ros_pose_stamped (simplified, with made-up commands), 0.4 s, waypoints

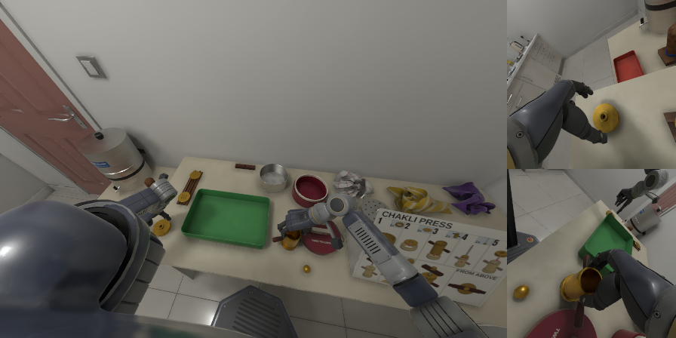R 388 -29 101, 0 0 -100, -30 95 0, 54, tips 13 10 124, 24 78 125, 5 79 125, -9 41 57, -21 40 53. L 250 525 78, 0 0 -100, 53 -85 0, 88, tips 15 5 125, 24 -98 126, 6 -99 125, -10 -40 66, -21 -39 59. Base. Head 20 49. Camera 106 29 760, 62 23 -75, 35 -94 0
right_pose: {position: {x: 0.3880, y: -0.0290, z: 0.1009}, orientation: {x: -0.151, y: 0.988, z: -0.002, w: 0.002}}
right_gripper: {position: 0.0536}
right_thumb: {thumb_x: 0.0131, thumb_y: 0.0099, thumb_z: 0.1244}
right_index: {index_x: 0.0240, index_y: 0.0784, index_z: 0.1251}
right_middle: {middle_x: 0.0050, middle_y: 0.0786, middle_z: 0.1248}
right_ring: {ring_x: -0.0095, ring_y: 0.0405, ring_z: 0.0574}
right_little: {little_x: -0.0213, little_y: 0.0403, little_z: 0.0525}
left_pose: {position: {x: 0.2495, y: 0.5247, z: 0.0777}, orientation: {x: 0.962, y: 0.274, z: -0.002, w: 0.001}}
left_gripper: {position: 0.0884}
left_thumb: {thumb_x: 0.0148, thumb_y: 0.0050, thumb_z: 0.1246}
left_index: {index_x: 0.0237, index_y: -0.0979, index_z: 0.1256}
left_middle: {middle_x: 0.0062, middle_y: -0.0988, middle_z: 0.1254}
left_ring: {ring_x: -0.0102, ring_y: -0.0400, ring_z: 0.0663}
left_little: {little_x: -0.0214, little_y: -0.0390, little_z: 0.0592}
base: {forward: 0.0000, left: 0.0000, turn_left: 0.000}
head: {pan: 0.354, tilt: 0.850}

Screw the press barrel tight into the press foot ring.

right_pose: {position: {x: 0.3859, y: -0.0301, z: 0.0963}, orientation: {x: 0.245, y: 0.970, z: -0.002, w: -0.002}}
right_gripper: {position: 0.0388}
right_thumb: {thumb_x: 0.0201, thumb_y: 0.0539, thumb_z: 0.1124}
right_index: {index_x: 0.0217, index_y: 0.0558, index_z: 0.1202}
right_middle: {middle_x: 0.0051, middle_y: 0.0556, middle_z: 0.1179}
right_ring: {ring_x: -0.0105, ring_y: 0.0415, ring_z: 0.0564}
right_little: {little_x: -0.0210, little_y: 0.0404, little_z: 0.0523}
left_pose: {position: {x: 0.2497, y: 0.5246, z: 0.0778}, orientation: {x: 0.962, y: 0.274, z: -0.002, w: 0.000}}
left_gripper: {position: 0.0889}
left_thumb: {thumb_x: 0.0147, thumb_y: 0.0050, thumb_z: 0.1246}
left_index: {index_x: 0.0237, index_y: -0.0980, index_z: 0.1256}
left_middle: {middle_x: 0.0062, middle_y: -0.0990, middle_z: 0.1254}
left_ring: {ring_x: -0.0103, ring_y: -0.0399, ring_z: 0.0663}
left_little: {little_x: -0.0211, little_y: -0.0390, little_z: 0.0593}
base: {forward: 0.0000, left: -0.0001, turn_left: 0.000}
